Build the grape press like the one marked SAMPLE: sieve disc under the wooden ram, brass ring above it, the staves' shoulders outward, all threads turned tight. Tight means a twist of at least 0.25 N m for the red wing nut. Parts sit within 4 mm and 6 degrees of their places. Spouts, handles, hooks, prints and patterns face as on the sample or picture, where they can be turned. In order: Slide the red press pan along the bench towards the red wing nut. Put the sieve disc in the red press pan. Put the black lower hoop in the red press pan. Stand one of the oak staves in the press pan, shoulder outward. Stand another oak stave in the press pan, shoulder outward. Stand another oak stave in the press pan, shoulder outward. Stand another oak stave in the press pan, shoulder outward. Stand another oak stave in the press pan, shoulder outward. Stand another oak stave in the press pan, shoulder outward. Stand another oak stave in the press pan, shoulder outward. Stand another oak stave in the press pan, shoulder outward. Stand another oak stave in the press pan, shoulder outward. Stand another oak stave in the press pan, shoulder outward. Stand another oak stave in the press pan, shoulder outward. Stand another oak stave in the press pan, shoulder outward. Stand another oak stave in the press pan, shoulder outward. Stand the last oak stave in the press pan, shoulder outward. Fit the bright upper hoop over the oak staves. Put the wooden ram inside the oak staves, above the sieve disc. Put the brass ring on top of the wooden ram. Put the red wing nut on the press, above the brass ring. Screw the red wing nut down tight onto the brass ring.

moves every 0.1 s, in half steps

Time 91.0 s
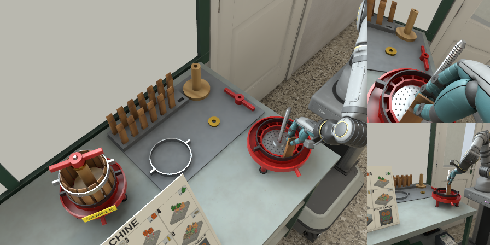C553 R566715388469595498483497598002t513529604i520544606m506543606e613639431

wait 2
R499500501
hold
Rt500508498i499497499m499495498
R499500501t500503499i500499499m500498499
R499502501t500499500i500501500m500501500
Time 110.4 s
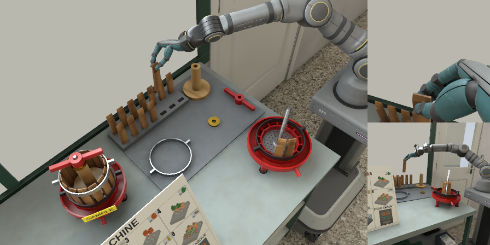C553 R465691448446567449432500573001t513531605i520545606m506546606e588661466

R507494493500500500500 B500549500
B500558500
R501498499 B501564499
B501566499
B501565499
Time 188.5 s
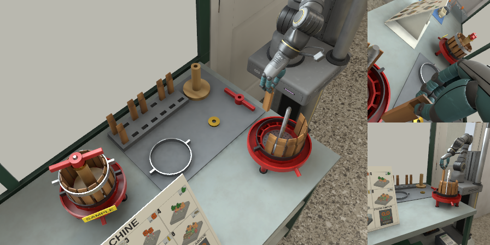C553 R556695423499600500418499442002t512530604i520545605m505544605e598633513

R632502447500444497500e471498511
R592532460500462497500e475496491
R555552473
R520546486
R506526495
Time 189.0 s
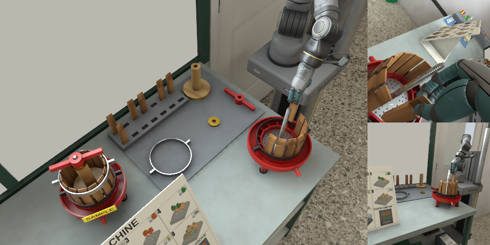C553 R572702416499600500432500426002t512530604i520545605m505544605e593632512

hold
hold
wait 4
R496498498
hold
hold
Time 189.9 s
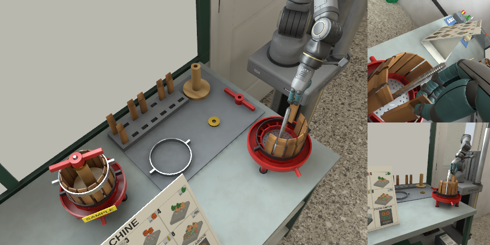C553 R572703416500600500432500426002t512530604i520545605m505544605e593632512

hold
hold
R503502497500494500500
R507504493500490500500
R507514493
R503520494
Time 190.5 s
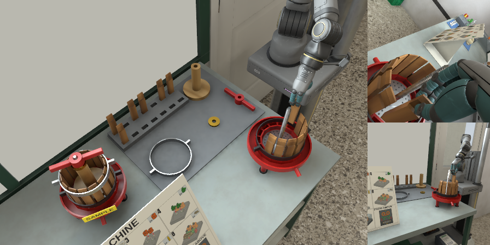C553 R573703415500600500435500424002t512530604i520545605m505544605e593632511

R501526499
R503526500
R504524502
R504522504
hold
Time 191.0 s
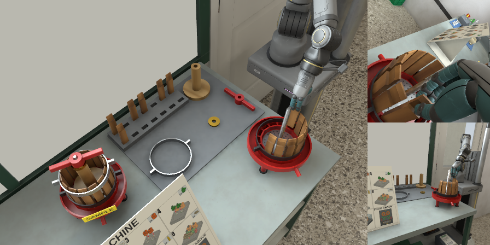C553 R574709415500600500436500424002t512530604i520545605m505544605e592632509

hold
hold
hold
R497502500
R499504499501500499500
R499508499
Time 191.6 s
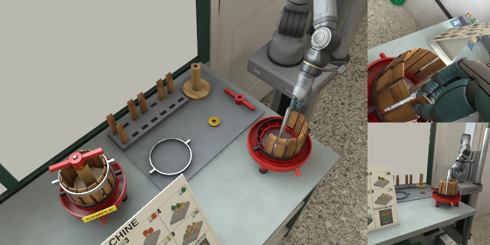C553 R575710415500600500436500423002t512530604i520545605m505544605e592631509

R499510499
R497512500
R499514501
R499514501
R497512500
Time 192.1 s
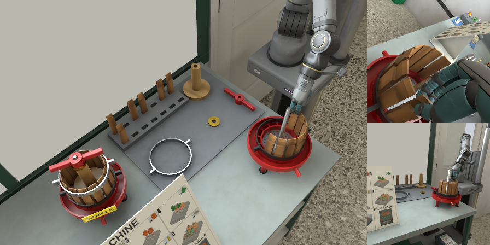C553 R575713415500600501436501423002t512530604i520545605m505544605e592631508

R497512500
R497512500
R497510500
R497506500
hold
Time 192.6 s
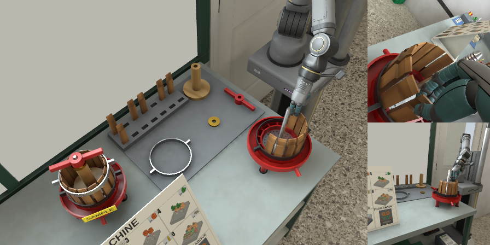C553 R575715415500600501436501424002t512530604i520545605m505544605e591631506

hold
hold
hold
Rt500509497i499496499m500496498
R497502500t500504499i500498499m500498499
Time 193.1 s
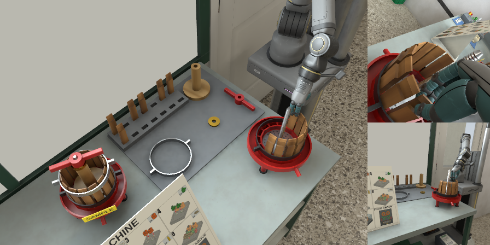C553 R575715415500600501436501423002t512530604i520545605m505544605e591631506

Rt500499500i500501500m500501500
hold
R499502501t500498500i500502500m500502500
R499498501t500498500i500502500m500502500
R499470501t500496500i500505500m500505500
